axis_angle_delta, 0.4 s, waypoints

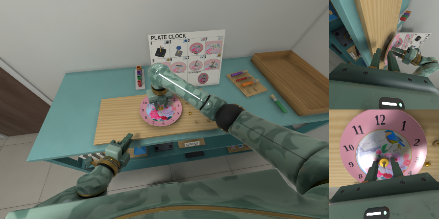R 500 -42 62, 0 -1 -100, 17 -99 1, 35. L 341 110 79, 82 -37 -44, 40 -19 90, 20. Base. Head -8 56. Camera 130 -10 581, 56 -8 -83, -14 -99 0

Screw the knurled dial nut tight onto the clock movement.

right position: 0.1 -0.1 -0.1; rotation: 0.44 -0.06 0.89 0.2; gripper: 1.6
left position: 0.0 0.0 0.0; rotation: 0.23 -0.26 -0.94 0.4
base: 0.0 0.0 0.0
